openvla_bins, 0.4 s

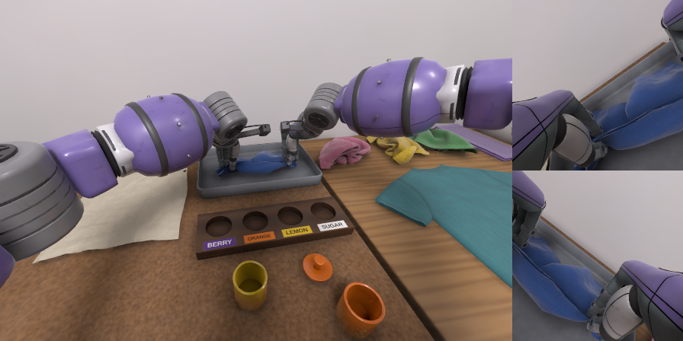R 93 -33 605, -1 79 62, -25 -60 76, 0, tips 16 35 124, 22 49 125, 7 46 123, -12 47 121. L -70 -13 590, -1 79 62, 20 61 -77, 0, tips 17 -42 123, 21 -56 126, 3 -55 125, -13 -57 122. Base. Head -12 35. Camera 366, 0 -81 -58

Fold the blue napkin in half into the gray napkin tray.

128 128 128 128 128 128 0 128 128 128 128 128 128 128 128 128 128 128 128 128 128 128 128 128 128 115 127 136 128 128 122 127 129 124 127 129 125 127 128 128 128 128 128
